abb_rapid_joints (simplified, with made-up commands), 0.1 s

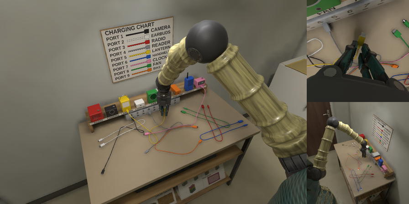R joints 138 6 -41 107 33 -39 27, 607 -605 74, 0 -5 -100, -100 -3 0, 15. Torso joints 477. Base. Camera 477 211 852, 18 -74 -64, -98 -19 -5
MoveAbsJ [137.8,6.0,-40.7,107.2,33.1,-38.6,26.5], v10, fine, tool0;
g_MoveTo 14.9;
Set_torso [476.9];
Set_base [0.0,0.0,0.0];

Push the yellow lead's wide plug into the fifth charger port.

MoveAbsJ [139.6,9.5,-36.6,105.4,26.3,-36.4,13.5], v200, fine, tool0;
g_MoveTo 0.2;
Set_base [0.1,0.0,0.0];
